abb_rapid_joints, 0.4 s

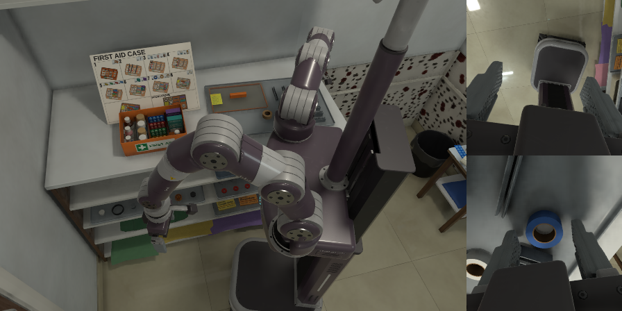R joints 104 68 21 51 0 41 -63, -63 -679 35, 0 1 -100, -66 -75 -1, 62. L joints -1 23 20 108 0 29 1, 418 179 212, 0 0 -100, 0 -100 0, 94. Torso joints 816. Base. Camera 195 598 1168, 5 -60 -80, -99 -10 2
T_ROB_R: MoveAbsJ [104.1,68.1,21.2,50.8,0.0,40.7,-63.0], vmax, fine, tool0;
T_ROB_R: g_MoveTo 62.0;
T_ROB_L: MoveAbsJ [-1.3,23.5,20.0,107.7,0.0,28.9,1.3], vmax, fine, tool0;
T_ROB_L: g_MoveTo 94.0;
Set_torso [815.7];
Set_base [0.0,0.0,0.0];

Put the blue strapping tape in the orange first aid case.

T_ROB_R: MoveAbsJ [104.1,70.7,21.0,49.2,0.0,39.6,-63.0], vmax, fine, tool0;
Set_base [0.1,0.1,0.0];
